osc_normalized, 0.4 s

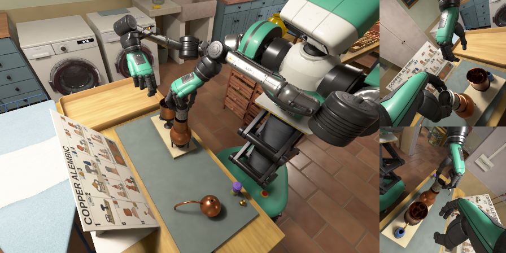R 514 -369 239, 0 0 -100, 17 99 0, 40, tips 15 19 124, 24 74 125, 6 74 126, -10 40 66, -22 40 59. L 478 -212 245, -1 -1 -100, -86 50 0, 38, tips 15 -19 124, 24 -71 125, 7 -74 126, -10 -43 56, -22 -42 51. Camera 818 180 694, -48 -49 -73, -75 66 5

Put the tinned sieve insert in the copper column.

[0.000, 0.000, 0.000, 0.000, 0.000, 0.000, 0.15, 0.000, 0.000, 0.000, 0.000, 0.000, 0.000, 0.000, 0.000, 0.000, 0.000, 0.000, 0.000, 0.000, 0.000, 0.000, 0.004, 0.001, -0.012, 0.000, 0.000, 0.000, 0.51, 0.004, 0.007, 0.000, 0.001, 0.000, -0.004, 0.000, 0.000, 0.000, 0.000, 0.000, 0.000, 0.000, 0.000, 0.000]
